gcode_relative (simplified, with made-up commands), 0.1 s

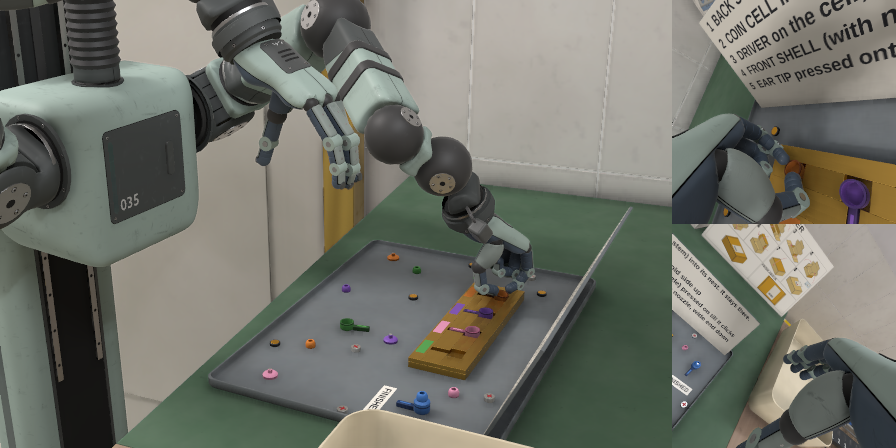R 529 -190 278, 0 0 -100, 100 0 0, 81, tips 13 -10 103, 18 89 104, 3 90 105, -11 90 102. L 585 151 20, -3 -6 -100, -49 -87 6, 5, tips 14 -26 91, 15 -50 92, 5 -37 56, -8 -35 50. Base. Camera 1019 -879 549, -52 78 -36, 84 55 -1

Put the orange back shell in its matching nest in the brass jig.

T2 G91 G1 X0.0 Y0.0 Z0.0 A0.0 B0.0 C0.0 S1.4
T2 M100 (thumb) 0.0 1.0 0.9
T2 M100 (index) 0.0 0.0 1.0
